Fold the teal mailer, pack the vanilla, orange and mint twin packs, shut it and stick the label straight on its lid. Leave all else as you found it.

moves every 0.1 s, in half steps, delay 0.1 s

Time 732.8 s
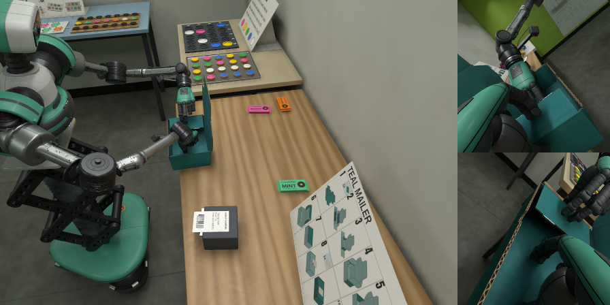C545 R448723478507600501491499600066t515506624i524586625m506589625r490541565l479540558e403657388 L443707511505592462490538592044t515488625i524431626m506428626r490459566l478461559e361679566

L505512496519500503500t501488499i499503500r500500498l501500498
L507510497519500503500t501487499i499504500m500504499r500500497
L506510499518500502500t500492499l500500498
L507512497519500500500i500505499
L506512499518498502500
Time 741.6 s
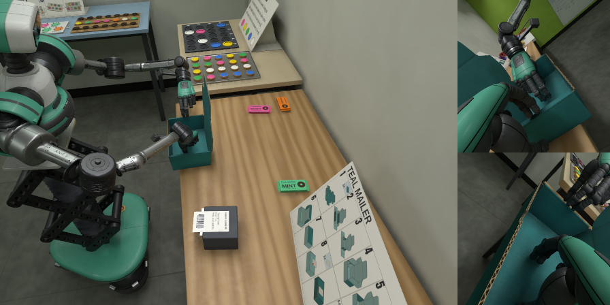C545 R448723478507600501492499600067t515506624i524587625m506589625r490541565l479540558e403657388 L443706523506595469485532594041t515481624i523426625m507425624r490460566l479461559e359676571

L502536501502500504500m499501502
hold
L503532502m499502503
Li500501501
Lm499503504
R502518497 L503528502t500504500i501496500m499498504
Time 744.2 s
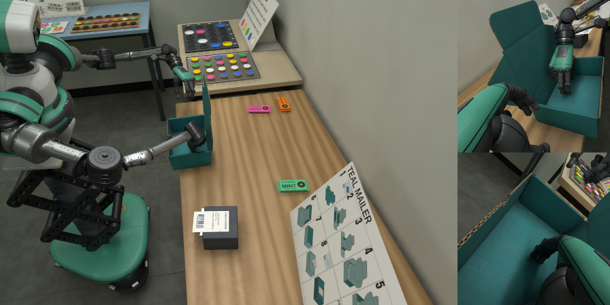C545 R456723478500600500487500599069t515504624i524589625m507588625r490540566l479539560e405658396 L442694535494590458421522557050t515486624i524420626m506420625r490460566l479461559e346671583

L530492513485468519500
L529492510486470517500
L529494510486470517500
L529494510485468519500
Rm498505502 L529492510485468519500
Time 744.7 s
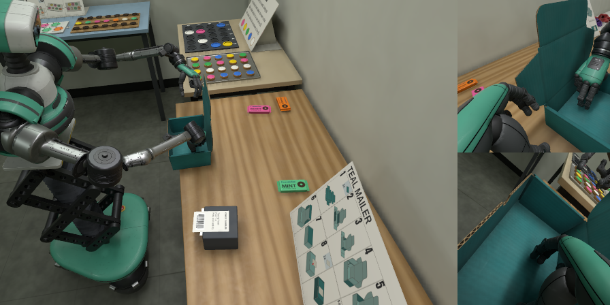C545 R456723478501600500487500599069t515504624i523589625m506588625r490540566l479539560e405658396 L449691537493583444406513531050t515486624i524420626m506420625r490460566l479461559e348670582

L531492511485468519500
L537494512485470516500
L548496515484470513500
Rm498506502 L570500517483470508500
L589504518482470502500e550500471
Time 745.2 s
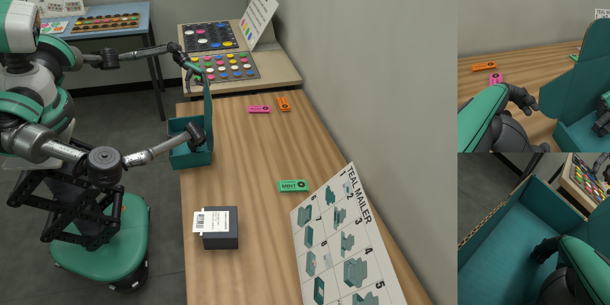C545 R456723478501600500487500599069t515505624i523589625m506588625r490540566l479539560e405658396 L458689540499573432400501503050t515486624i524421625m506420625r490460566l479461559e351670581

L594504509483472501500
L585504498486476500500
Ri501500500 L549502472491486499500
Rt500498501m498507503 L509502453
L475500455501498498500
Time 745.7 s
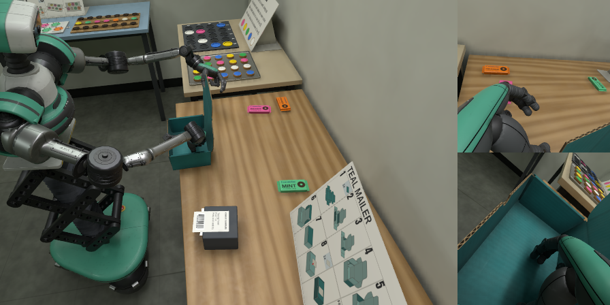C545 R456723478500600500486500599069t515505624i524589625m506588625r490540566l479539560e405658396 L476689538511564424401500485050t515486624i524420625m506420625r490460566l479461559e363670572

L458502470
L453502477
Ri499500500 L455504473
Rt500499499m498508502 L462504463t501501501
Rm498509502 L471504457
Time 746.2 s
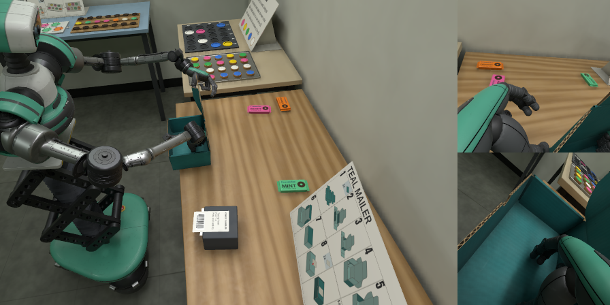C545 R456723478501600501486500599070t515504625i524589625m506588626r490540566l479539560e405658396 L465688530513564425401500484048t514484624i524420625m506420625r490460566l479461559e354672578

L486502448t502503501e495500504
R502524497 L501500448
Rt500501500m498509501 L507500464t504504500
hold
Lt504503500
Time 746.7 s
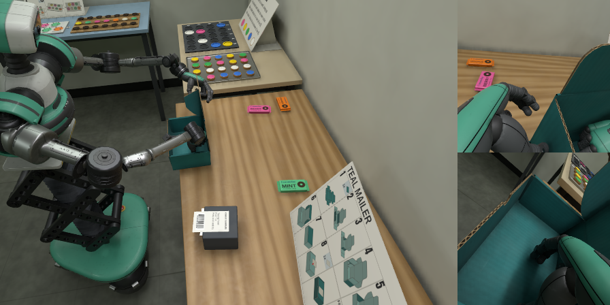C545 R456723477501600501486499599071t515504624i523589625m506589625r490540566l479539560e405658396 L462688519512564425401500484050t513485625i524420625m506420625r490460566l479461559e353673578

Rt500501500 Lt504502500
hold
L506502494t501495500i500506500m500505500
Rm498509502 L509502487t500488500i500511500m500511500
Ri501500500 L510502481t500488500i500512500m500512500
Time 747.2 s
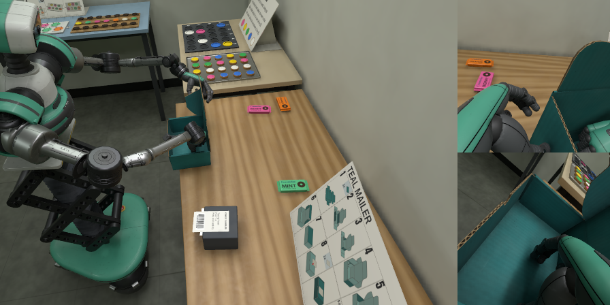C545 R456723477501600501486500599071t515504624i523589625m506589625r490540566l479539560e405658396 L462688519512564424401500485046t515485624i524424626m506423625r490460566l479461559e353673578

L513502480t500489500i500513500m500512500
Rt500502500 L512504482t501489500m500511500
L513504484t501489500i499501500m500505500
L512504486t502493498i499505498m500502498
L512504486t503479493i498512496m499508496r500500498l500499498
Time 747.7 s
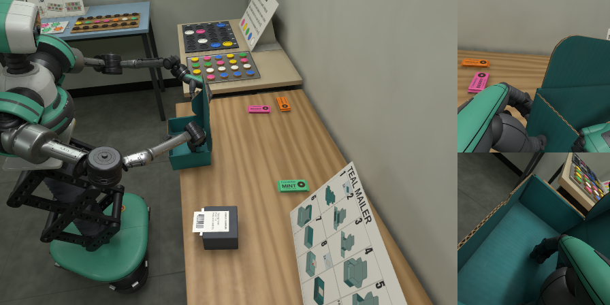C545 R456723477501600501486500599071t515504624i524589625m506589625r490540566l479539560e405658396 L464688514512564424401500484021t514473625i524436626m506437626r490460566l479461559e355674576

L510502488t504469486i497519493m499515492r500500497l501500497
Ri500499500 L511502490t504469485i497517493m499515493r500500497l501499497
L511502490t503478489r500500497l501499497
Ri499499500 L510500492t502479491i499514495m500511496r500500497
Ri499500500 L508502491t502480491m500511496r500500497l500500498
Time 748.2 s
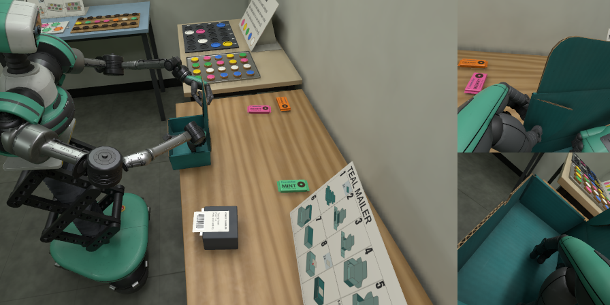C545 R456723477501600501487500599070t515504624i524589625m506589625r490540566l479539560e405658396 L466688512512564425401500484000t515460621i522445623m505445621r490460562l479460555e357674574

L507502490t502480492r500500497l500500498
Rt500502501 L505502489t501484494i498508498m499506498l500500498
Rm500510502 L505502489t500490497i498504499m499503499r500499497l500499498
L505502489t499494498i499502499m499501500
Rm501511502 Lt499498500i500501500m500499501l500499499
